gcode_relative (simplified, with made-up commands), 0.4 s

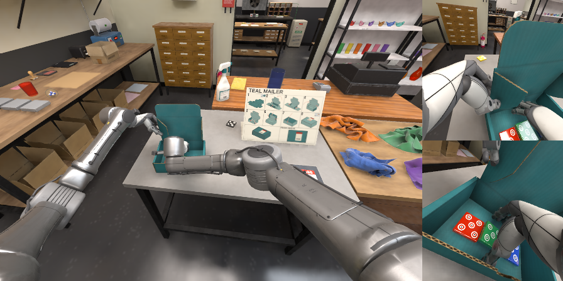R 691 190 17, 3 0 -100, 100 3 3, 103, tips 9 -7 133, 25 110 135, 7 113 136, -12 113 131. L 771 287 138, 0 -62 -78, -100 -5 4, 13, tips 15 -26 134, 25 -54 135, 6 -56 134, -11 -53 131. Base. Head 3 42. Camera 136 6 663, 74 4 -68, 5 -100 0

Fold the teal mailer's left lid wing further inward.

T1 G91 G1 X-1.1 Y-0.1 Z72.8 A0.0 B-0.9 C0.2 S103.7
T1 M100 (thumb) 0.7 2.0 0.7
T1 M100 (index) 0.0 1.2 0.0
T1 M100 (middle) 0.2 -0.7 -0.8
T2 G91 G1 X-8.2 Y42.7 Z-2.6 A3.3 B0.4 C0.3 S38.5
T2 M100 (thumb) -1.9 10.6 0.3
T2 M100 (index) 0.8 -23.7 1.0
T2 M100 (middle) 0.0 -18.0 1.0
T2 M100 (ring) 0.0 -15.3 -0.4
